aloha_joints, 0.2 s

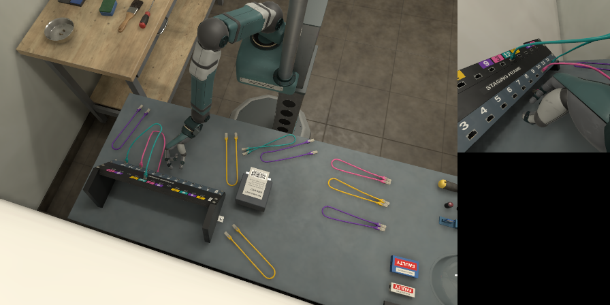R joints -67 55 111 -50 69, 269 600 885, -28 80 -54, 95 33 -1, 12, tips 15 28 124, 16 66 126, 6 43 74. Torso joints 670. Base. Camera -131 929 2090, 16 -34 -93, -95 -31 -5
[-1.177, 0.953, 1.938, -0.872, 1.213, 0.12, 0.015, 0.028, 0.124, 0.016, 0.066, 0.126, 0.006, 0.043, 0.074, 0.670, 0.000, 0.000, 0.000]

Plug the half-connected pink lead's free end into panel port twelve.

[-1.141, 0.988, 1.867, -0.837, 1.212, 0.12, 0.015, 0.028, 0.124, 0.015, 0.066, 0.126, 0.006, 0.043, 0.074, 0.670, 0.000, 0.000, 0.000]
